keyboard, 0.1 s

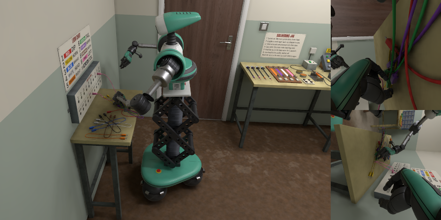R -336 788 1954, -72 66 -23, 31 1 -95, 10, tips 15 29 124, 15 65 126, 6 44 74, -10 40 66, -22 39 60. L -337 953 1635, -60 67 43, -59 0 -81, 10, tips 15 -28 124, 15 -64 125, 6 -44 74, -10 -40 66, -21 -39 59. Base. Camera 1768, 2 52 85, 100 -4 0

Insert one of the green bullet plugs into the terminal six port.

R> x1 L> x1 thumb 1 -2 -1 index 0 1 0
